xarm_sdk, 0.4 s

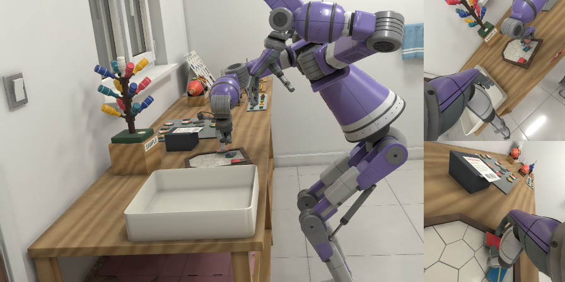R 440 99 19, -1 9 -100, 9 -99 -9, 14, tips 16 26 107, 17 66 108, 6 45 63, -10 43 56. L 231 412 285, -27 18 -94, -94 16 30, 96, tips 15 12 123, 21 -106 124, 4 -106 125, -12 -107 122. Base. Camera 211 1840 560, 15 -95 -27, -99 -12 -11
right.set_servo_cartesian([440.1, 99.3, 19.5, -174.6, 0.1, 5.3])
right.set_gripper_position(127)
right.move_thumb(15.7, 26.0, 107.1)
right.move_index(17.4, 65.9, 108.5)
right.move_middle(6.2, 44.7, 62.9)
right.move_ring(-10.3, 43.4, 55.7)
left.set_servo_cartesian([231.5, 412.5, 284.9, 162.3, 7.4, -102.3])
left.set_gripper_position(850)
left.move_thumb(15.1, 12.0, 123.1)
left.move_index(21.1, -105.7, 124.2)
left.move_middle(4.0, -106.2, 125.3)
left.move_ring(-12.5, -106.9, 121.5)
base.move(0.0, 0.0, 0.0)

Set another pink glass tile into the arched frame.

right.set_servo_cartesian([439.6, 97.9, 16.7, -174.6, 0.1, 5.3])
right.set_gripper_position(0)
right.move_thumb(16.2, 35.1, 103.0)
right.move_index(19.7, 54.8, 103.7)
right.move_ring(-10.3, 43.5, 55.6)
left.set_servo_cartesian([231.7, 412.2, 285.0, 162.3, 7.4, -102.3])
base.move(0.0, -0.2, 0.0)
